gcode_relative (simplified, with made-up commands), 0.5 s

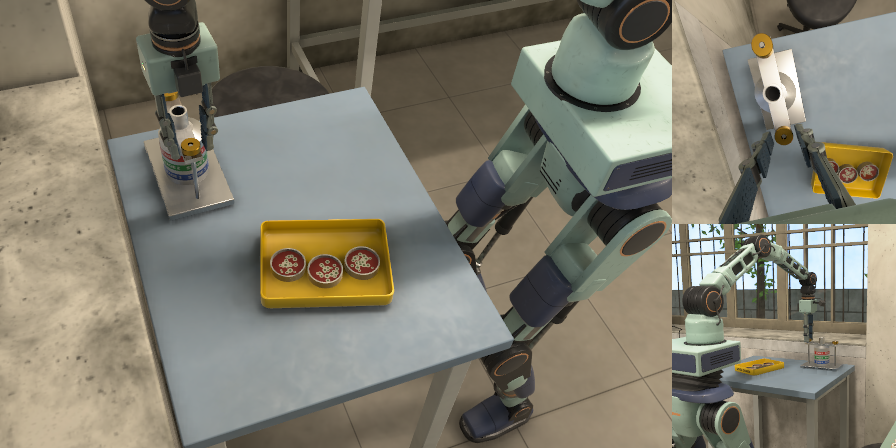R 650 -103 149, 0 0 -100, -99 -10 0, 39. Base. Camera 733 699 929, -24 -58 -78, -95 32 5

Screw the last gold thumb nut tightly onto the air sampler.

G91 G1 X0.0 Y0.9 Z0.1 A-0.6 B0.1 C57.6 S39.5
